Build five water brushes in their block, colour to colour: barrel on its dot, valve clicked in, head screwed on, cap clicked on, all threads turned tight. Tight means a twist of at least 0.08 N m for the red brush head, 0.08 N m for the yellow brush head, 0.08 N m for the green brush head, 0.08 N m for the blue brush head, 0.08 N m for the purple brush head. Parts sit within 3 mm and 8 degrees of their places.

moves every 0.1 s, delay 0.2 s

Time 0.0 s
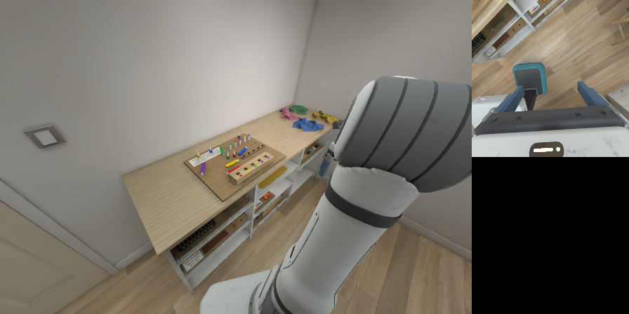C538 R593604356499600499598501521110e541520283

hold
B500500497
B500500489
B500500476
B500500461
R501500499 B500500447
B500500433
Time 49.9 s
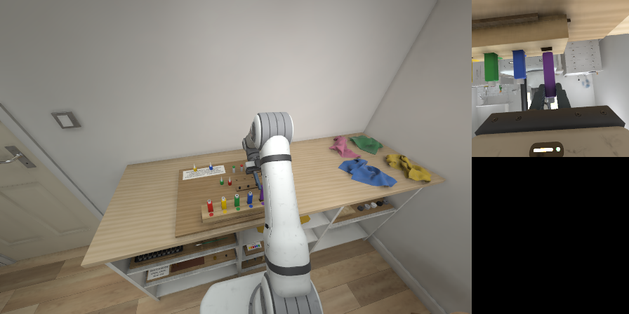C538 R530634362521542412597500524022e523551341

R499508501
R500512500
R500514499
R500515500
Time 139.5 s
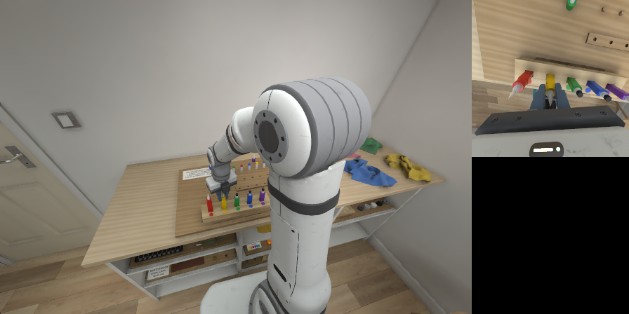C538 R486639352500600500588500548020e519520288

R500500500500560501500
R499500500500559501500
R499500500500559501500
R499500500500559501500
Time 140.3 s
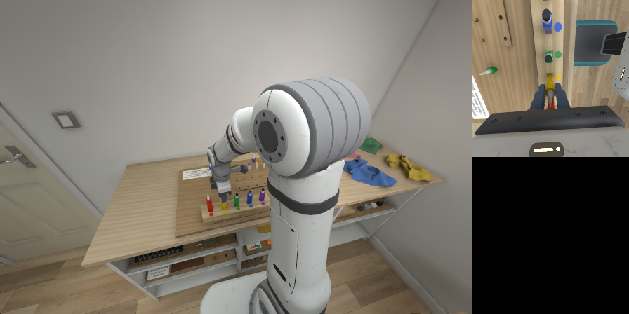C538 R486639352500600500517500402020e519520288

R499500501500547500500
R500500500501532501510
R500500500501506501507
R500500500501481500500
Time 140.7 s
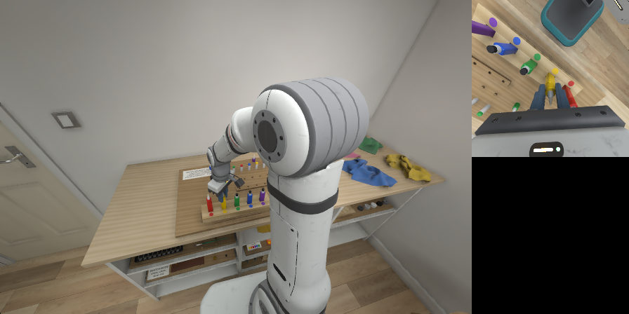C538 R486639352501600499440500420020e518521288

R500500500500460500500
R500499500500447500500
R500500500500441499500
R500500500500440499500
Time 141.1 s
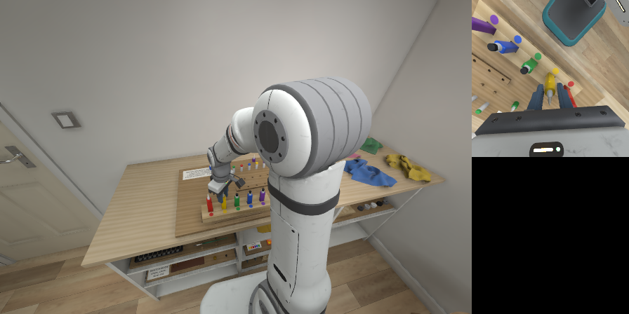C538 R486639352500600500449500414027e519520288

R500500500500441500500
R500500500500441500500
R500500500500441500500
R500500500500441499500
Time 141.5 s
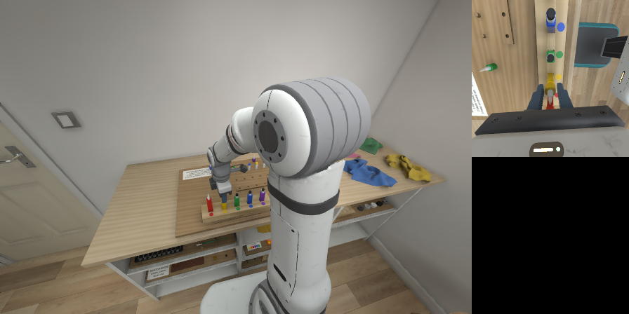C538 R486639352500600500543500410027e519520288

R500500500500441499500
R500499500500440500500
R500499500500440500500
R501500500500441499500
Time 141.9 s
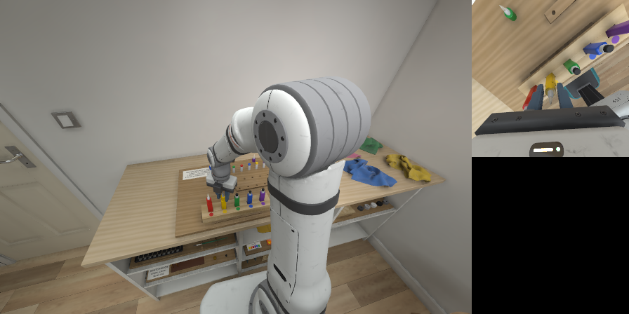C538 R486639352500600500597500477027e519520288

R500500500500441499500
R500500500500441499500
R500500500500441500500
R500500499500441500500
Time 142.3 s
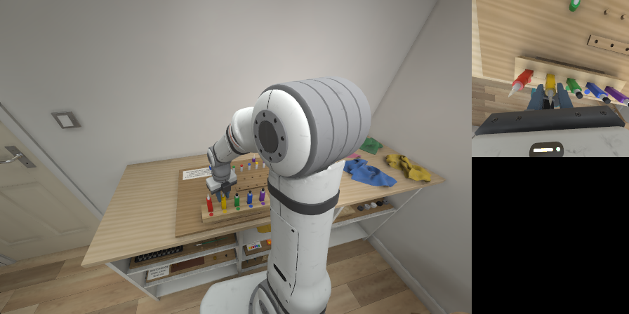C538 R486639352500600500579500561027e519520288

R500500500500441499500
R500500500500442499500
R500500500500453500500
R500500500500468500473
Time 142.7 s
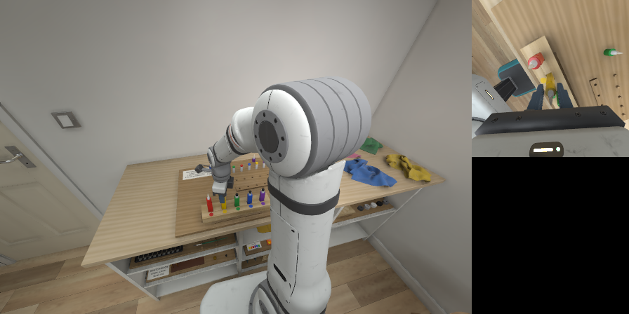C538 R486639352500600500514500599027e519520288

R500499500500493500500
R500499500500517500500
R500500500500536500500
R500500500500548500500
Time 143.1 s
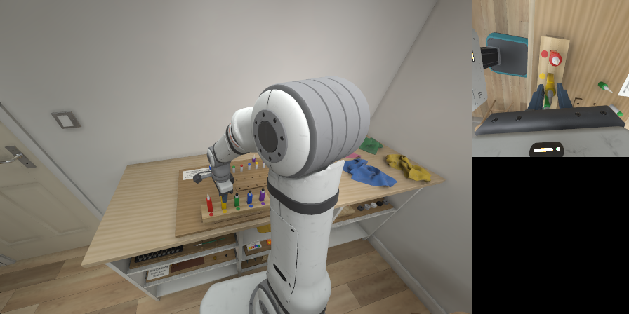C538 R486639352500600500458500591021e519520288

R500500500500552500500
R500500500500553501500
R500500500500553501500
R500500500500553500500
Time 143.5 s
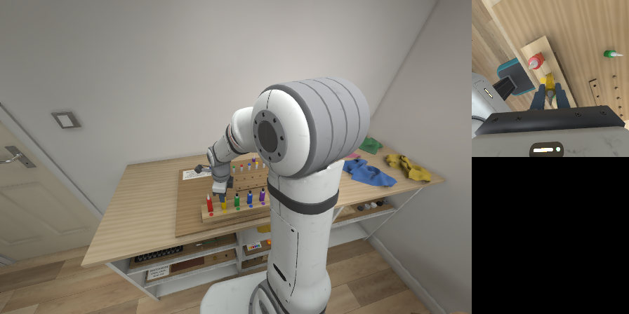C538 R486639352501600500521500598020e518520288

R500500500500553500500
R500500499500553501500
R500500499500553501500
R500500500500552501500
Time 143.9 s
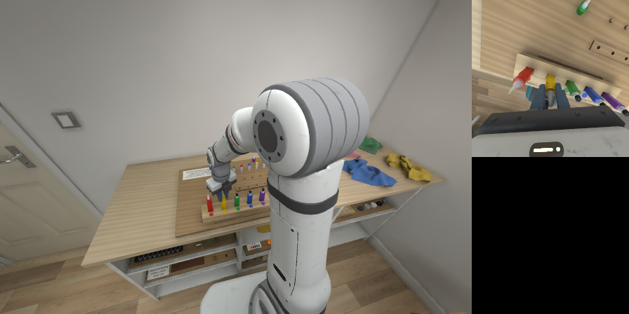C538 R486639352501600500585500553020e518521288

R500500500500545501500
R500500500500537501500
R499500500500529500500
R499500500500522500500
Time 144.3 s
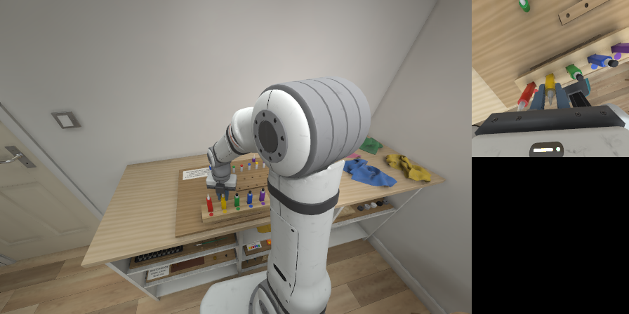C538 R486639352500600500598500482020e519520288

R500500500500519501500
R500500500500519501500
R499500500500518501500
R499500500500518500500
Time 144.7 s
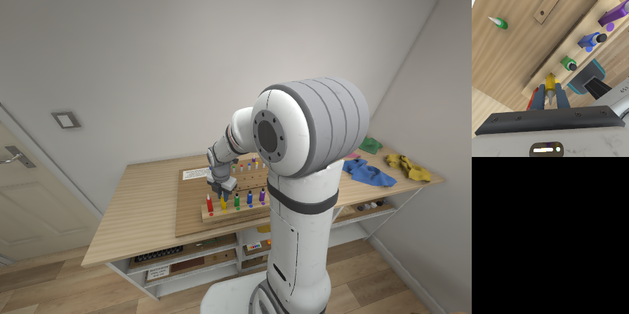C538 R486639352500600500585499447020e519520288

R500500500500518500500
R500500500500518501500
R500500500501519501500
R499500500501519500500
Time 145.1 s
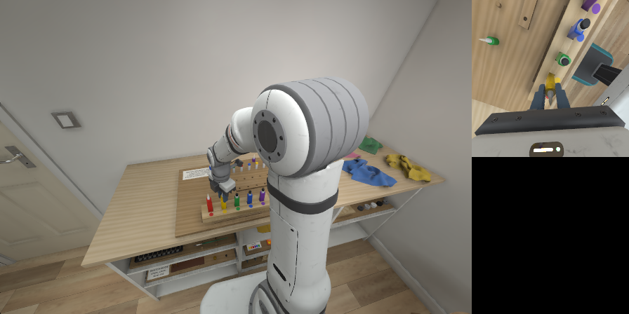C538 R486639352501600499567499426020e518521288

R499500500500518500500
R500500500500518501500
R500500500500518501500
R500500500500518500500
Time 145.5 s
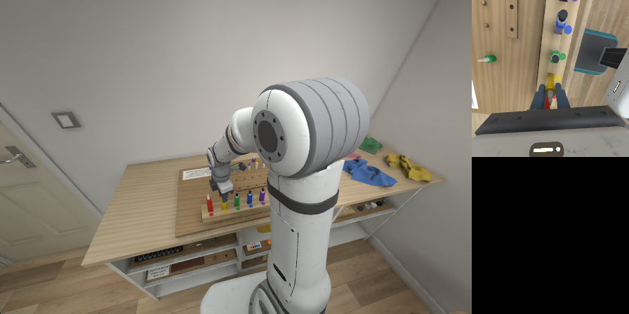C538 R486639352501600500544499410020e518521288

R499500500500514500500
R499500500501509501500
R500500500500497500500
hold
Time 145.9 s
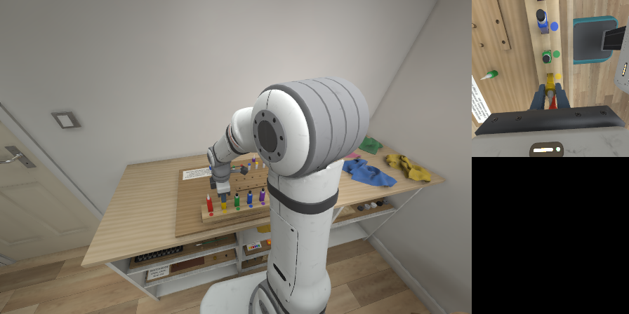C538 R486639352501600499522499402020e518521288

hold
hold
hold
R500500500500500500510
hold
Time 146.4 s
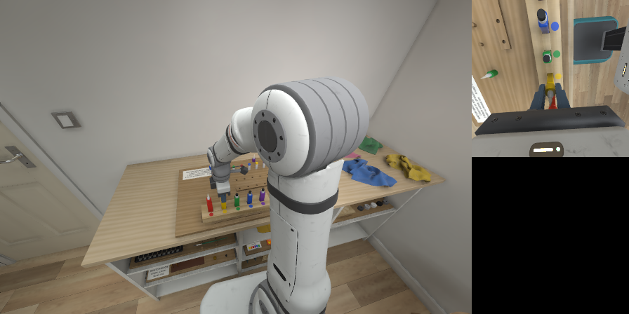C538 R486639352500600499523499403020e518521288

hold
hold
R500496500500500500506
R500487500
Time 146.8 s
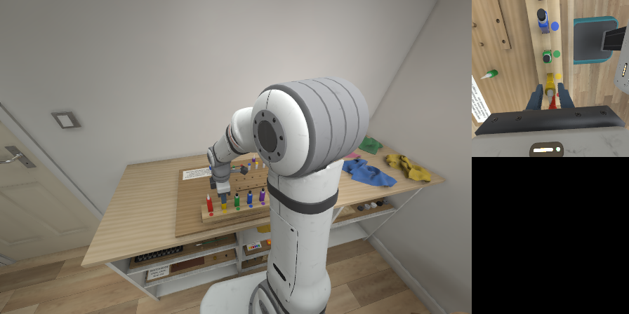C538 R486639352500600499523499403030e518521288

R500475502500497500500
R500461506500489500500
R498458514500478500500
R495472524500464500500
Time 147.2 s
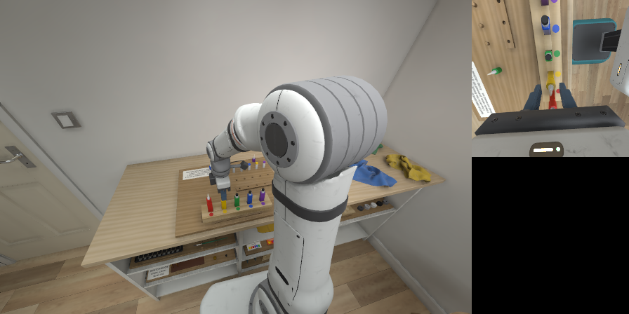C538 R486631353500600499527499404036e520520285

R493490533500454499500
R492503537500451499500
R493509536500450500500
R494513536500450500500
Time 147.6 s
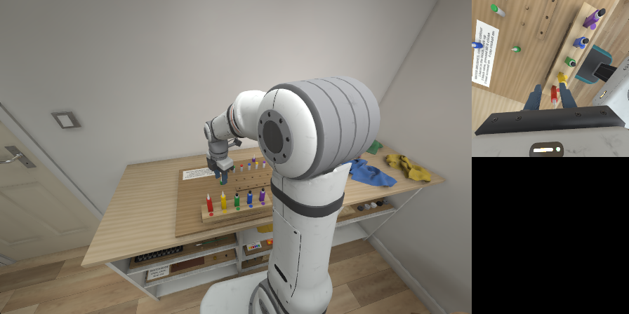C538 R484622364501600500574499433036e520520287

R495516536500450500500
R496519536500450500500
R497521535501451500500
R498526534501451500500
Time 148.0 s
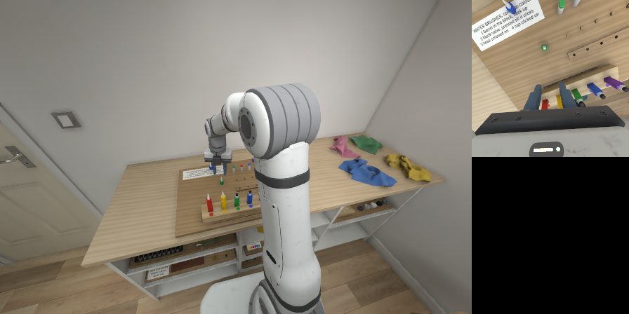C538 R481627378500600499600500492036e514525302

R498530531501454500500
R499534525501463500500
R500532517501474500500
R500525509500486500500
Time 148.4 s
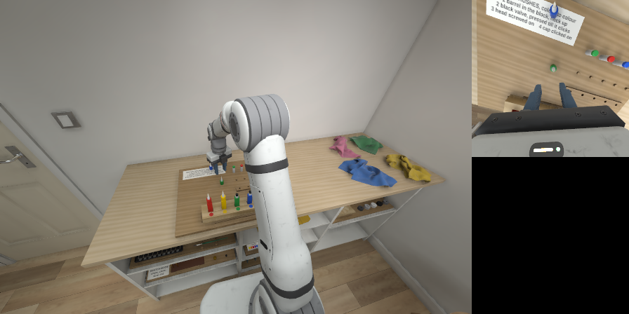C538 R480640394500600500576500565036e510533317

R500515503500495500500
R500507500
R500502499501500500500
hold
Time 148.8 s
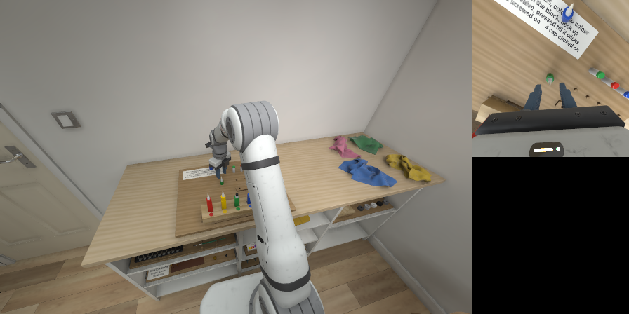C538 R480650397500600499562501578036e508539324

hold
hold
R500507500
R500516500
R500523500
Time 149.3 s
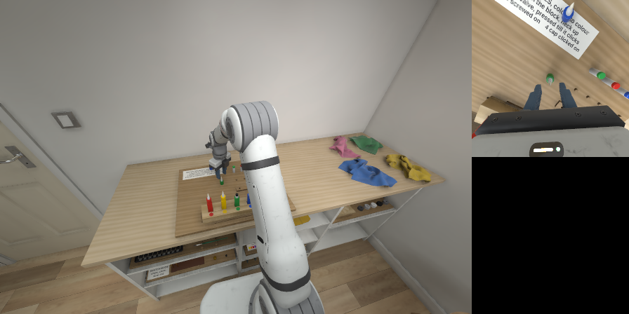C538 R480650397500600500562500578036e508539324

R500526500
R499524500
R499519499500500500464
R500510499
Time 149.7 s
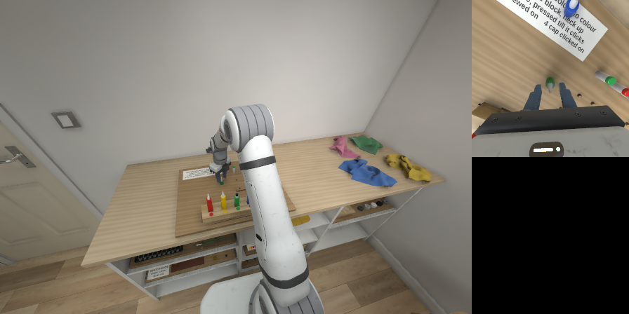C538 R480657397500600500562500578036e506542328

R500504500
hold
hold
R500500500
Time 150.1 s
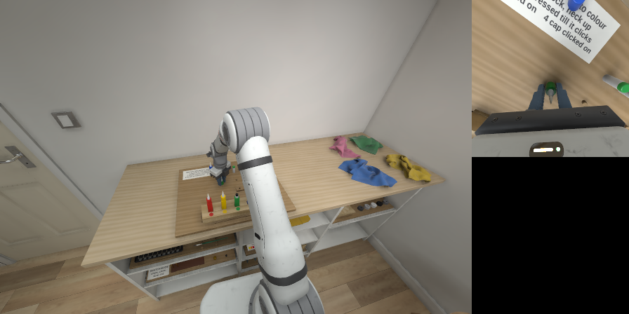C538 R480664397500600500562500578021e505545331

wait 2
R501491500
R501480498500497500500
R505468491500484500500
R510461482500470499500
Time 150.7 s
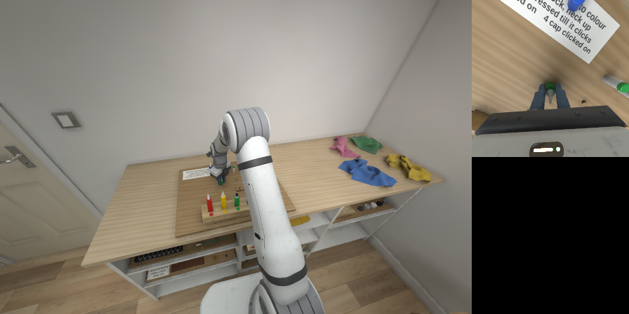C538 R480664397500600500562500578020e505544330

R513462476500460499500
R514468473500455499500
R515474472499453499500
R516477471499452499500
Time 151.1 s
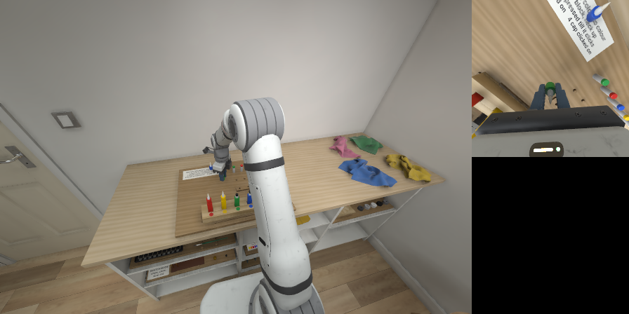C538 R483648391500600501527499596020e510535319

R516478470500452500500
R515479469500452500500
R515481468499452499500
R515484468499453499500
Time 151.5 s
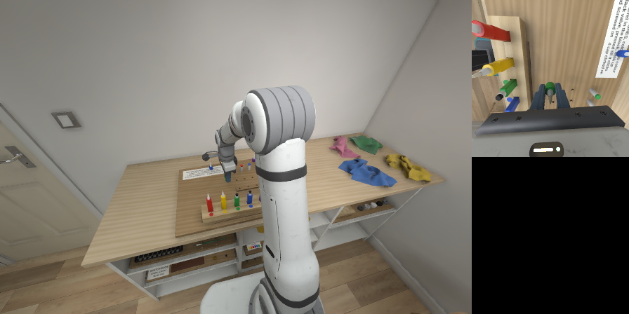C538 R490637378500600501457499590020e516526305

R514487469500455499500
R513491471500459500500
R511496476500465500500
R508502481499472499500
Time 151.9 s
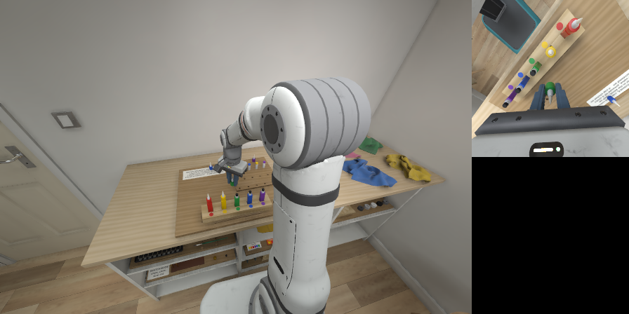C538 R496631366500600500413500549020e522521290

R505507488499482499500
R503509494500491500500
R501506498
R500503499500499500500
